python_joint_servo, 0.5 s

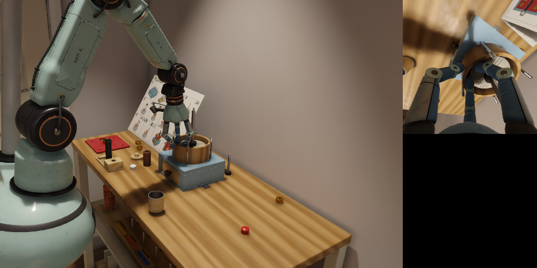R joints -9 14 120 -4 32 12, 419 64 150, 13 0 -99, 99 1 13, 24, tips 0 -20 147, 17 10 146, -17 10 147. Torso joints 283. Base. Camera -203 -941 641, 54 76 -36, 82 -57 5
arm.servo_j([-0.157, 0.238, 2.099, -0.068, 0.554, 0.204])
arm.gripper.move(0.024)
arm.move_thumb(0.000, -0.020, 0.147)
arm.move_index(0.017, 0.010, 0.146)
arm.move_middle(-0.017, 0.010, 0.147)
torso.move(0.283)
base.move(0.000, 0.000, 0.000)

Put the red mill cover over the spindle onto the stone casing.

arm.servo_j([-0.154, 0.194, 1.957, -0.026, 0.857, 0.164])
arm.move_middle(-0.018, 0.010, 0.147)
